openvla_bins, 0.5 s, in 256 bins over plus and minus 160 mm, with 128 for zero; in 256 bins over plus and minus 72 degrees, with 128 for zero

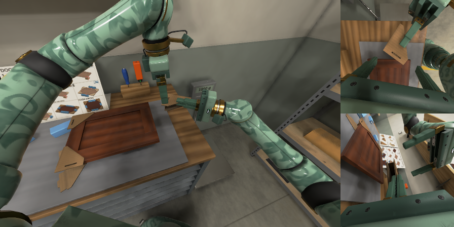R 36 -44 432, -96 -20 20, 3 -77 -64, 2. L -23 -84 392, 8 65 75, 10 74 -66, 104. Base. Head 12 45. Camera 492, 0 -71 -71

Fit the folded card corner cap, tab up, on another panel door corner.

128 128 128 135 129 127 0 128 120 134 124 146 156 241 128 128 128 128 128
